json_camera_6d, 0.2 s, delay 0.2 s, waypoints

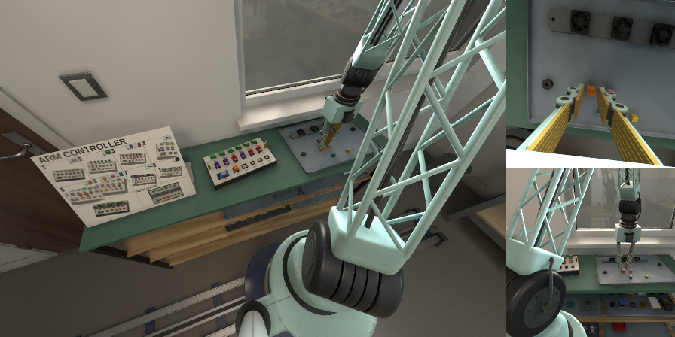R 358 -130 847, 0 58 82, 94 -28 20, 32. Base. Camera 1495, 0 -58 -82
{"arm": {"position": [0.358, -0.130, 0.847], "rotation": [-0.343, -0.766, 0.544, 0.939, -0.281, 0.197], "gripper": 0.032}, "base": [0.000, 0.000, 0.000]}

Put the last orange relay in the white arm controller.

{"arm": {"position": [0.358, -0.118, 0.862], "rotation": [-0.351, -0.764, 0.541, 0.936, -0.289, 0.200], "gripper": 0.010}, "base": [0.000, 0.000, 0.000]}
